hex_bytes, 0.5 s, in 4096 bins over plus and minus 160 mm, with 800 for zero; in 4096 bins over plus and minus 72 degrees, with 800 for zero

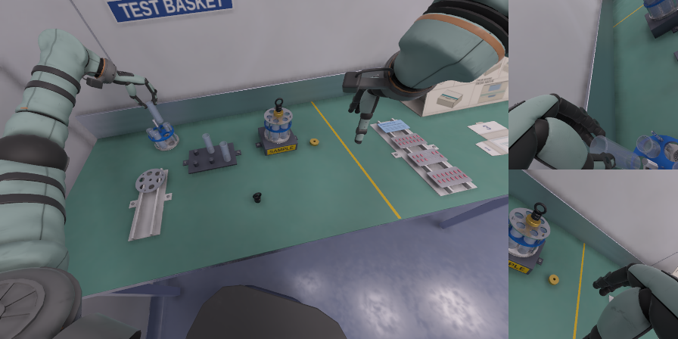R 199 234 290, 0 100 0, 25 0 97, 81, tips 13 -10 103, 18 89 104, 3 90 105. L -378 305 532, 2 100 0, -70 1 -71, 18, tips 13 -23 105, 19 -53 106, 3 -54 105. Base. Camera 464, -5 80 60, 100 6 0

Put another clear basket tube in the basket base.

8008008008008008000008008008008008008008008008007FC807A10800800800F6A800800800800800800800800800800800800
